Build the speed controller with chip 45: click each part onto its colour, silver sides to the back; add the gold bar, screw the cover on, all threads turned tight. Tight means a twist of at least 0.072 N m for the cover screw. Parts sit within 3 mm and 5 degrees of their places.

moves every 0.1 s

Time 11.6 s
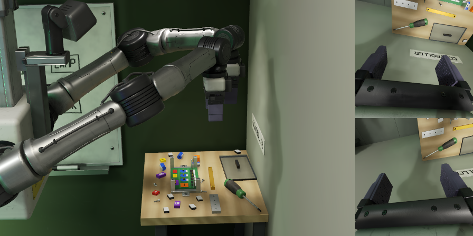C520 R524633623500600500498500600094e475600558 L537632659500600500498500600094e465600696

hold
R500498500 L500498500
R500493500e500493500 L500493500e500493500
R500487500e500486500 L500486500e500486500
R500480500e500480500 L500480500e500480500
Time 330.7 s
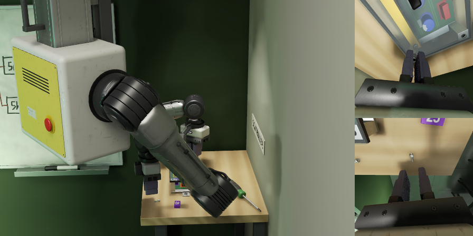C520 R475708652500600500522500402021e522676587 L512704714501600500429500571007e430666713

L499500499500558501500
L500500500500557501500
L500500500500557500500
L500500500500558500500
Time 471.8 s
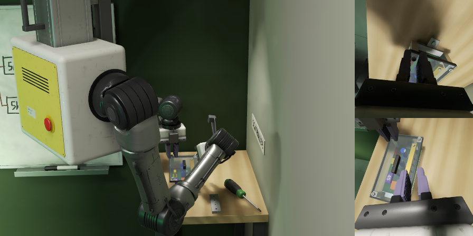C520 R518692684470557577593499536016e486691585 L491704714500600500595500531014e411653729

L500500500500444500500
L500500500500444500500
L500500500500444500500
L500500500500444500500
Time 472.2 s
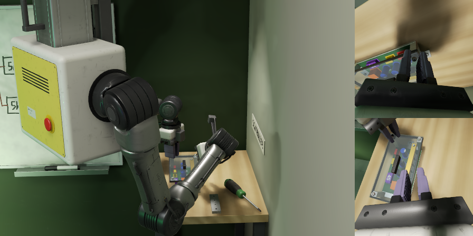C520 R518692684470557577593499536016e486691585 L491704714500600500543500590014e410659725

L500500500500444500500
L500500500500444500500
L500501500500444500500
L500501500500444500500
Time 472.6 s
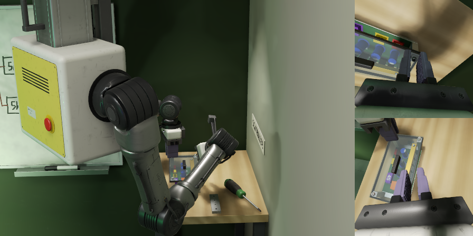C520 R518692684470557577593499536016e486691585 L491704714500600500466500594014e410665719

L500500500500444500500
L500500500500444500500
L500500499500448500485
hold
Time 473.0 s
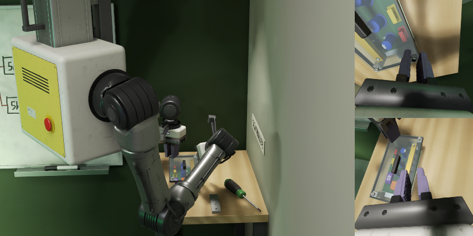C520 R518692684470557577593499536016e486691585 L491704714500600500409500542014e411673712

L500500500500500500500
L500500501501529500500
L501500501500547500500
L501500501500555500500
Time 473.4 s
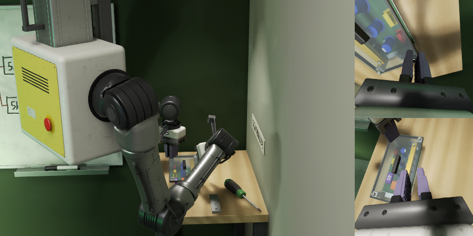C520 R518692684470557577593499536016e486691585 L491704713500600500424500565008e410670715

L501500501500557500500
L501500500500557500500
L502500500500557500500
L502500500500557500500
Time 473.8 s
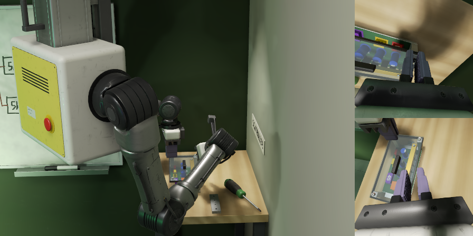C520 R518692684470556577593499536016e486691585 L491704714500600500494500600008e410663721

L502500499500557500500
L502500499500557500500
L502500499500557500500
L502500499500558500500
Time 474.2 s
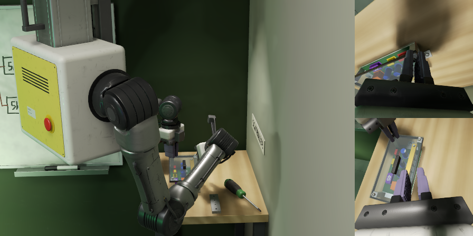C520 R518692684470556577593499536016e486691585 L491704714500600500567500574008e411657726

L501500498500558500500
L501500498500557500500
L501500498500557500500
L501500498500557500500
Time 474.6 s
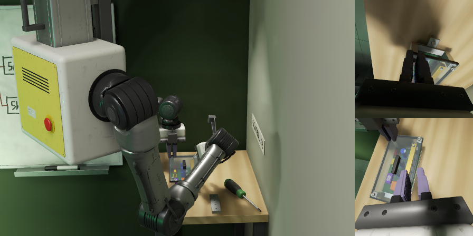C520 R518692684470556577593499536016e486691585 L491704714500600501600500503008e412651730

L500500498499557500500
L500500498500557500500
L500500498500557500500
L500500498500557500500
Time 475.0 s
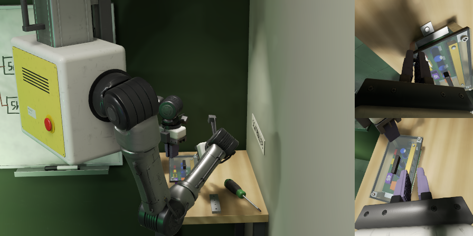C520 R518692684470556577593499536016e486691585 L492704714500600500571500430008e413646733

L499500498500553500500
L499500498500534500500
L499500499500514500500
hold
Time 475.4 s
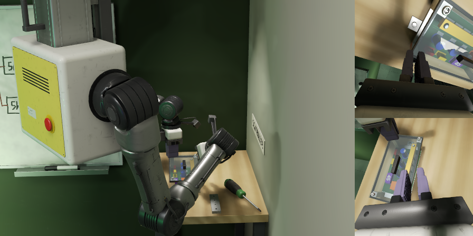C520 R518692684470557577593499536016e486691585 L492704714501600500528500404008e414643734

hold
L499500499500494501510
L499500499500486501507
L499500499500469500500
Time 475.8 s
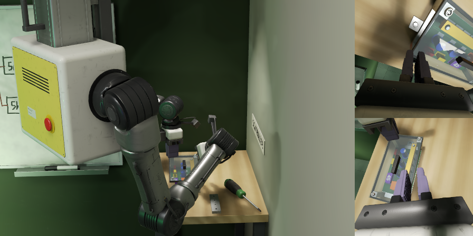C520 R518692684470557577593499536016e486691585 L492704714500600500536500407008e414644734

L499500499500453500500
L499500499500444500500
L500500500500443500500
L500500500500444500500
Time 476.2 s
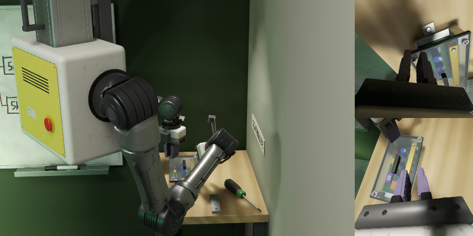C520 R518692684470557577593499536016e486691585 L491704714500600500589500454015e412648732

L500500500500444500500e498509495
L500500500500444500500
L500500500500444500500
L500500500500444500500
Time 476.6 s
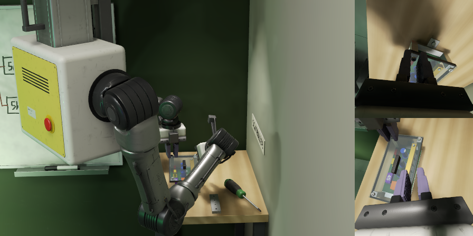C520 R518692684470557577593499536016e486691585 L491704714500600500595500531015e411653729

L500500500500444500500
L500500500500444500500
L500500500500444500500
L500500500500444500500
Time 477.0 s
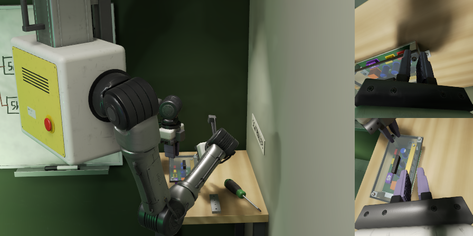C520 R518692684470557577593499536016e486691585 L491704714500600500543500590015e410658725

L500500500500444500500
L500501499500444500500
L500500500500444500500
L500500500500444500500
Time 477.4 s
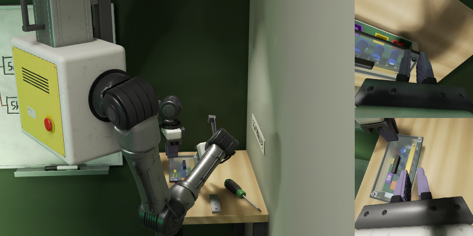C520 R518692684470557577593499536016e486691585 L491704714500600500466500594015e410665720

L500500500500444500500
L500500499500444500500
L500500500500448500485
L500501500500472500500
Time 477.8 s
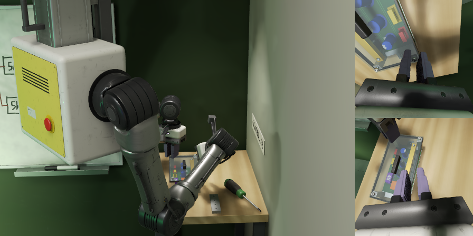C520 R518692684470557577593499536016e486691585 L491704714500600500409500542015e411672712

L500501500500501500500
L500500501501529500500
L501500501500546500500
L501499501500555500500
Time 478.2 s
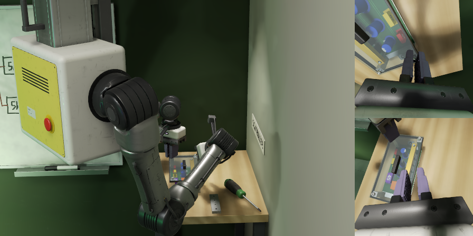C520 R518692684470557577593499536016e486691585 L491704714500600500424500565008e410670715

L501499500500557500500
L501500500500557500500
L501499500500556500500
L501500500500556500500
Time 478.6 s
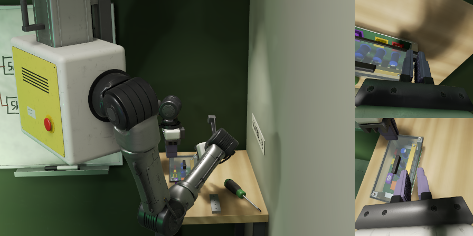C520 R518692684470556577593499536016e486691585 L491704714500600500494500600007e410663722

L502500499500557500500
L502500499500557500500
L501500499500556500500
L501500499500556500500
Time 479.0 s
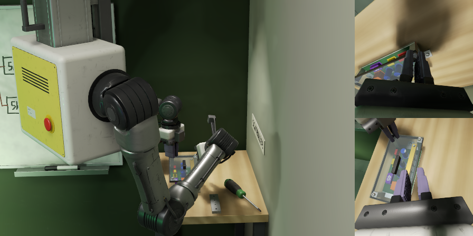C520 R518692684470556577593499536016e486691585 L491704714500600500568500573007e411656727

L501500498500556500500
L501500498500556500500
L501500498500557500500
L501500498500557500500
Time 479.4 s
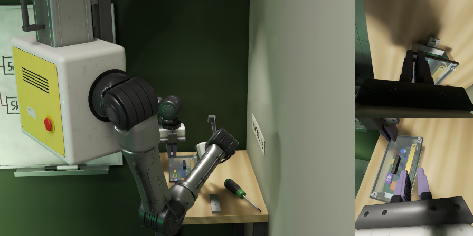C520 R518692684470556577593499536016e486691585 L491704714500600500600500502007e412651730

L500500498500556500500
L500500498500556500500
L500500498500556500500
L500500498500556500500
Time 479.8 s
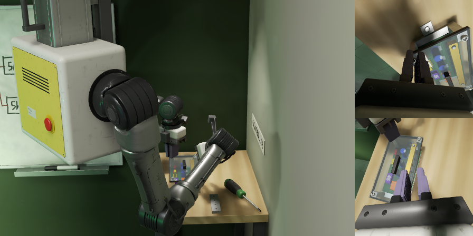C520 R518692684470556577593499536016e486691585 L492704714500600501571500429007e413646733

L500500498500553500500
L499500499500534500500
L499500499500514500500
hold
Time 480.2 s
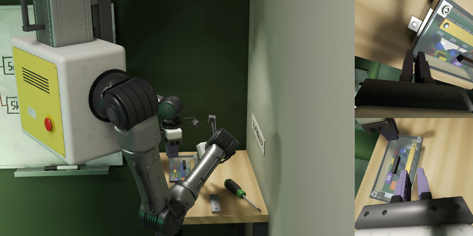C520 R518692684470557577593499536016e486691585 L492704714501600500528500404007e414643734

hold
L499500499500493501510
L499500499500485501507
L499500499500468500500
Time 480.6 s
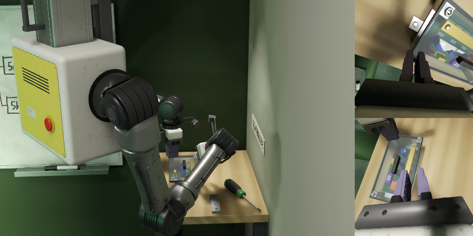C520 R518692684470557577593499536016e486691585 L492704714500600500536500407008e414644734

L499500499500453500500
L500500500500445500500
L500500500500444500500e498509496
L500500500500444500500
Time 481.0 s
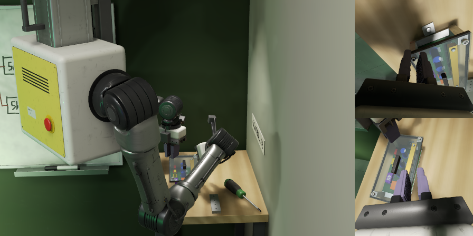C520 R518692684470557577593499536016e486691585 L491704714500600500589500454014e412648732

L500500500500444500500
L500500500500444500500
L500500500500444500500
L500500500500444500500
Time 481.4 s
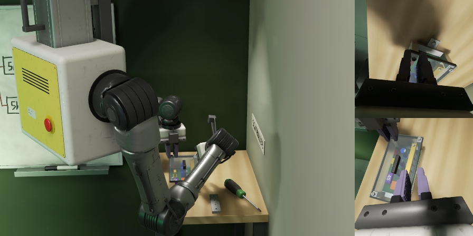C520 R518692684470557577593499536016e486691586 L491704714500600500595500531014e411652730

L500500500500444500500
L500500500500444500500
L500500500500444500500
L501500500500444500500
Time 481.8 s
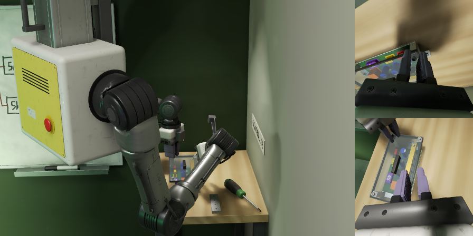C520 R518692684470557577593499536016e486691586 L491704714500600500543500590014e410658726

L500500500500444500500
L500501500500444500500
L500501500500444500500
L500500500500444500500
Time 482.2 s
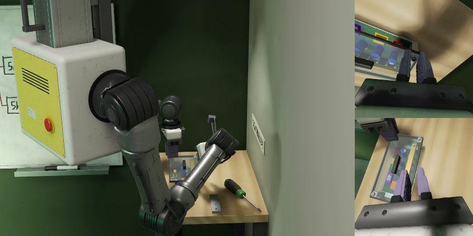C520 R518692684470557577593499536016e486691586 L491704714500600500465500594014e410665720

L500500500500444500500
L500500499500444500500
L500500499500448500485
L500500500500472500500
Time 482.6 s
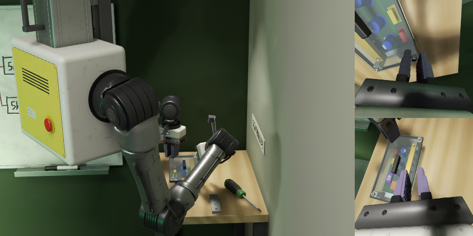C520 R518692684470557577593499536016e486691586 L491704714500600500409500542014e411672713

L500500500501501500500
L500500501501529500500
L500500501500547500500
L501500500500555500500
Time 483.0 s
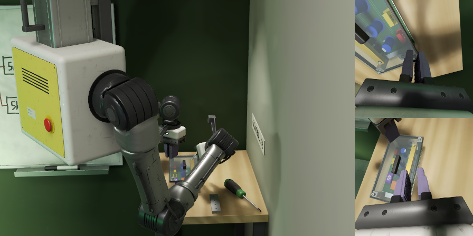C520 R518692684470557577593499536016e486691586 L491704714500600500425500566008e410669716

L501500500500557500500
L501500500500557500500
L501500499500557500500
L500499499500557500500
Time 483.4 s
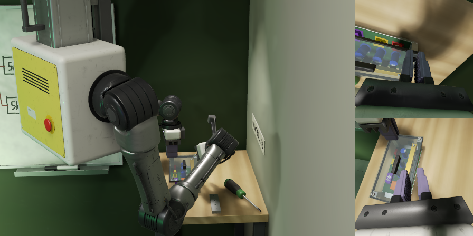C520 R518692684470556577593499536016e486691585 L491704714500600500495500600008e410662722

L500499499500558500500
L500500499500557500500
L500500499500557500500
L500500499500557500500
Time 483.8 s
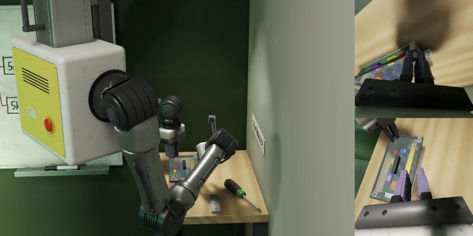C520 R518692684470556577593499536016e486691585 L491704714500600500569500572008e411656727

L500500500500557500500
L500500500500557500500
L500499501500557500500
L500499501500557500500
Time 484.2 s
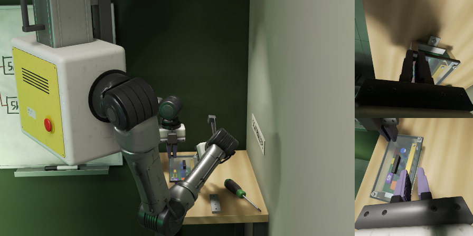C520 R518692684470557577593499536016e486691585 L491704714500600500600500500008e412651731

L500499500500557500500
L500500500500557500500
L500500500500556500500
L501500500500547500500
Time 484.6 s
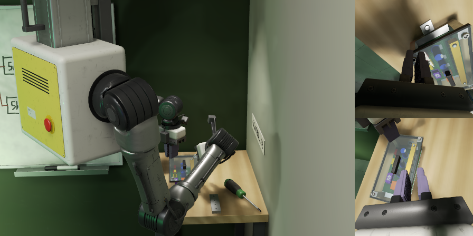C520 R518692684470557577593499536016e486691586 L491704714500600500569500428008e413646733

L501500500500535500500
L501500499500524500500
L500500499500517500500
L500500499500512500500
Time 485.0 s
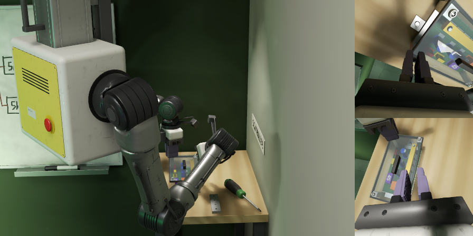C520 R518692684470557577593499536016e486691586 L491704714500600501537501407008e414644734

L500500499500510500500
hold
hold
hold
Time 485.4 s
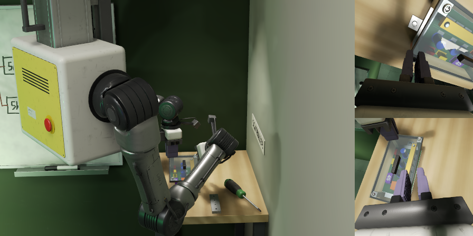C520 R518692684470557577593499536016e486691585 L491704714500600501529501404008e414643734

L500500499499495500510
L500500499499486500507e500499500
L500500499500469500500
L501500500500453500500
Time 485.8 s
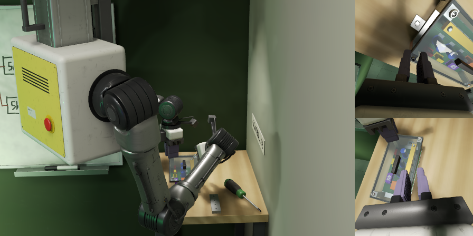C520 R518692684470557577593499536016e486691585 L491704714500600500548500412018e414643734

L500500500500445500500
L500500501500443500500
L499500500500443500500
L500500500500442500500
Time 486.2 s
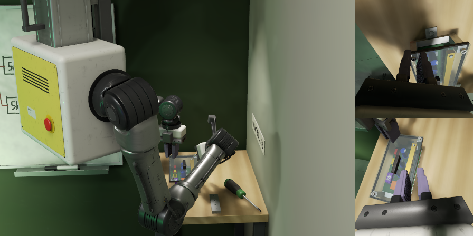C520 R518692684470557577593499536016e486691585 L491704714500600500596500473015e412648732

L500500500500443500500
L500500500500443500500
L500500500500443500500
L500500500500443500500
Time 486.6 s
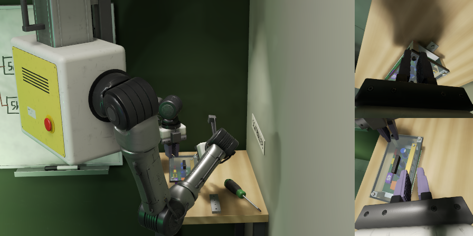C520 R518692684470557577593499536016e486691585 L491704714500600500585500552015e411654729

L500500500500443500500
L500500500500443500500
L501500500500443500500
L500501500500443500500
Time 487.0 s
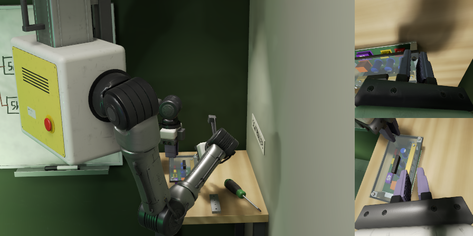C520 R518692684470557577593499536016e486691585 L491704714501600500520500598015e410660724

L500501499500443500500
L500500500500443500500
L500500500500443500500
L500500500500443500500
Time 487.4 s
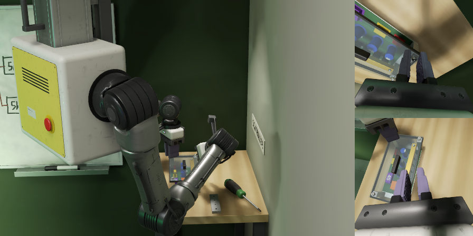C520 R518692684470557577593499536016e486691585 L491704714501600500442500582015e410667718

L500500499500443500500e503516484
L500500500500448500485
hold
L500500500500500500500
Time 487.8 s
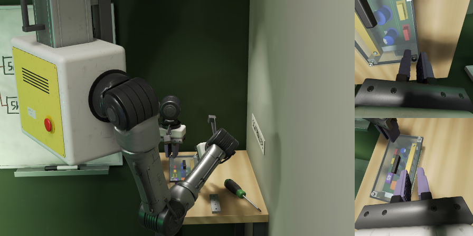C520 R518692684470557577593499536016e486691585 L491704714500600500404500529015e411673712

L500500500500529500500
L500500501500547500500
L501500501500556500500
L501499500500558500500
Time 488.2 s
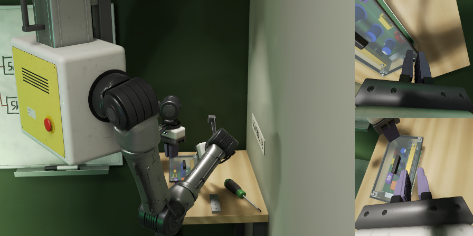C520 R518692684470556577593499536016e486691585 L491704714500600500434500575008e410667718

L500499500500558500500
L500499499500558500500
L500500499500559500500
L501500499500559500500
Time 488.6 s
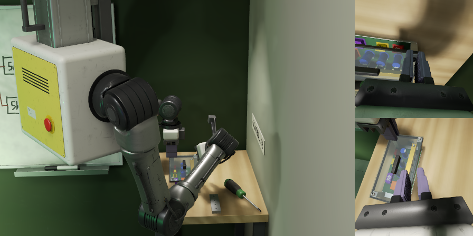C520 R518692684470556577593499536016e486691585 L491704714500600500511500599008e410661724

L501500499500558500500
L500499499500558500500
L500499500500558500500
L500499500500558500500
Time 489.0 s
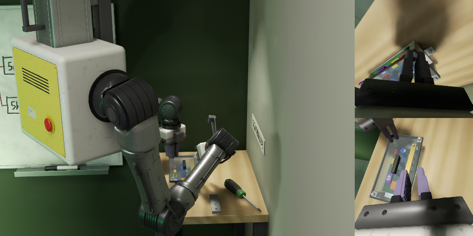C520 R518692684470557577593499536016e486691585 L492704714500600500581500559008e411654728

L500500500500558500500
L500500500500559500500
L500500501500559500500
L500500500500558500500
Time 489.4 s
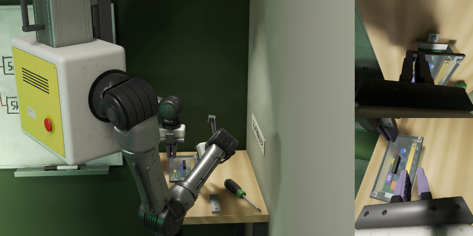C520 R518692684470557577593499536016e486691585 L491704714500600500598500481008e412649731

L500500500500558499500
L500500500500557500500
L501500500500547500500
L501500500500535500500
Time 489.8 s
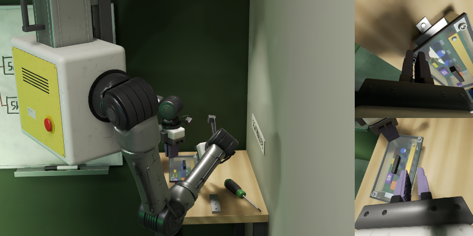C520 R518692684470557577593499536016e486691585 L491704714500600500557500418008e413644734

L501500499500524500500
L500500499500517500500
L500500499500512500500
L500500499500510500500
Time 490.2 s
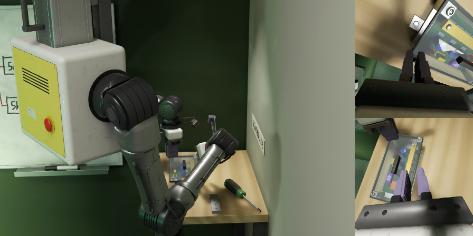C520 R518692684470557577593499536016e486691585 L491704714500600500533500406008e414643734

hold
L500500499500503500500
hold
hold
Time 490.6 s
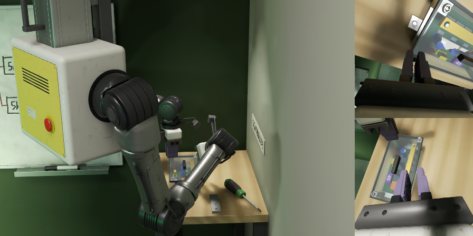C520 R518692684470557577593499536016e486691585 L491704714500600501528501404008e414643735

L501500499499506500500
L501500499499512500500
L501500499500514500500
L500500499500513499500
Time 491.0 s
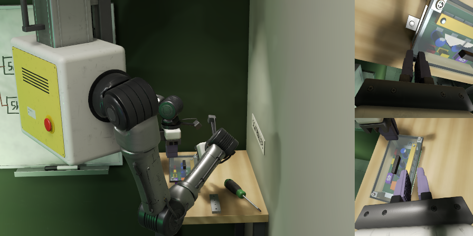C520 R518692684470556577593499536016e486691585 L491704714500600500516500401008e414642735

L500500499500511500500
L500500499500510500500
hold
hold
